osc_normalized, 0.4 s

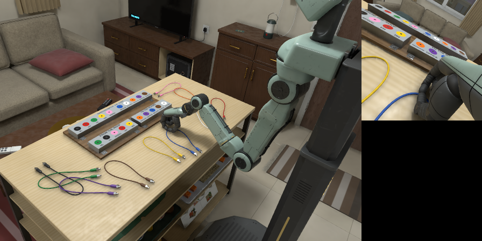R 591 31 -2, 4 18 -98, 100 3 5, 0, tips 22 44 128, 25 61 131, 8 53 85, -13 48 75. Base. Camera -179 964 931, 49 -65 -58, -76 -64 9

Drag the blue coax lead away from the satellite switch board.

[0.002, -0.002, 0.139, 0.000, 0.000, 0.000, 1.00, 0.000, -0.020, 0.006, 0.000, 0.015, 0.007, 0.001, 0.001, -0.030, 0.000, 0.007, -0.015, 0.000, 0.000, 0.000]
